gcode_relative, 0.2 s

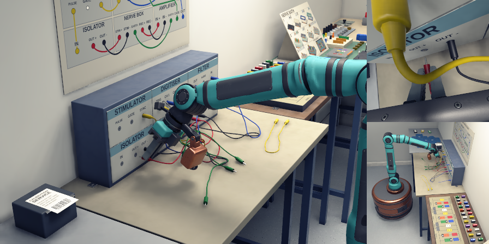R 674 226 65, 41 44 -80, 24 -90 -37, 10. Camera -421 1144 760, 66 -65 -38, -70 -71 -2

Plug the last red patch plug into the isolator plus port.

G91 G1 X0.0 Y0.0 Z0.0 A0.0 B0.0 C0.0 S0.3
